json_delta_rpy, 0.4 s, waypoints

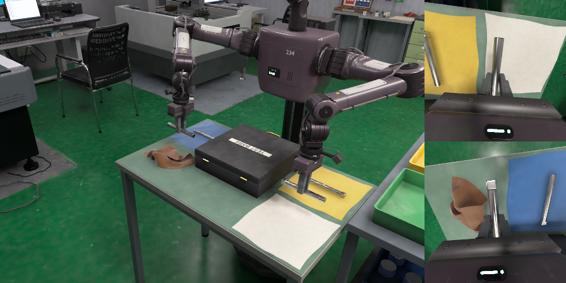R 470 -257 106, 5 0 -100, -100 -1 -5, 18. L 466 334 95, 11 0 -99, 99 1 11, 18. Base. Camera 1373 769 797, -64 -60 -48, -69 73 1

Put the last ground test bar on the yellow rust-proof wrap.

{"right": {"position": {"x": -104.0, "y": -4.0, "z": -37.3}, "rotation": {"roll": 0.1, "pitch": 0.1, "yaw": 0.0}, "grip": 0.08}, "left": {"position": {"x": -115.9, "y": 1.6, "z": -30.4}, "rotation": {"roll": 0.0, "pitch": 0.1, "yaw": 0.0}, "grip": 0.08}, "base": {"forward": -0.2, "left": 0.0, "turn_left": 0.0}}
